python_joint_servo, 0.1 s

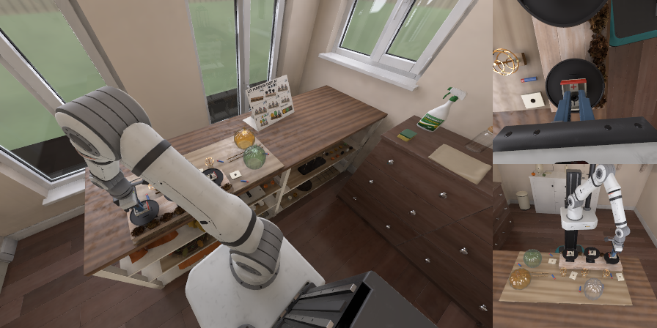R joints -27 38 105 0 37 125, 530 240 127, 0 0 -100, -99 14 0, 12. Torso joints 543. Base. Head -40 49. Camera -17 100 791, 50 -42 -76, -64 -77 0
arm.servo_j([-0.472, 0.664, 1.839, -0.003, 0.638, 2.184])
arm.gripper.move(0.012)
torso.move(0.543)
base.move(0.000, 0.000, 0.000)
head.move(-0.698, 0.856)

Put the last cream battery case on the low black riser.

arm.servo_j([-0.476, 0.684, 1.843, -0.006, 0.606, 2.195])
arm.gripper.move(0.000)
